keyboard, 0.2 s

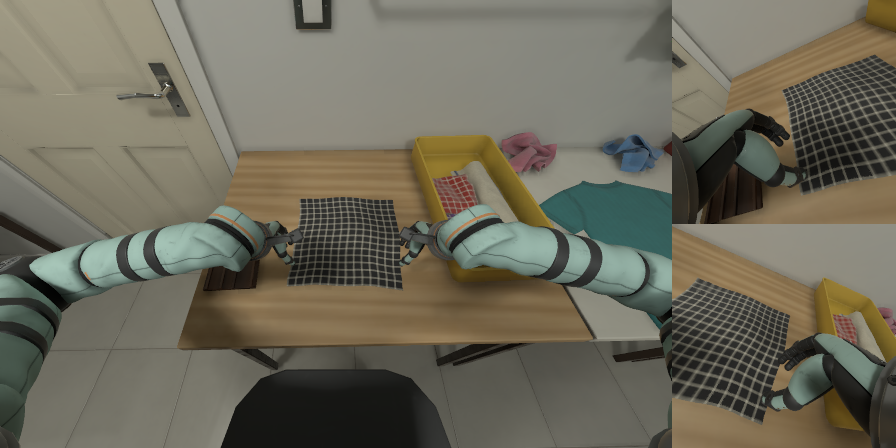R 146 458 261, -35 93 -9, 30 20 93, 43, tips 12 12 104, 18 67 105, 3 67 105. L -100 458 262, 35 93 -7, 29 -18 -94, 43, tips 12 -12 104, 18 -67 105, 3 -67 105. Base. Head 0 46. Camera 549, 0 81 59, 100 0 0

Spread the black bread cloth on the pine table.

R> a2 f4 w20 i3 q5 l5 z5 thumb 0 -1 0 index 0 1 0 middle 0 1 0 L> d6 f3 w22 i3 e5 j5 z4 thumb 0 1 0 index 0 -1 0 middle 0 -1 1
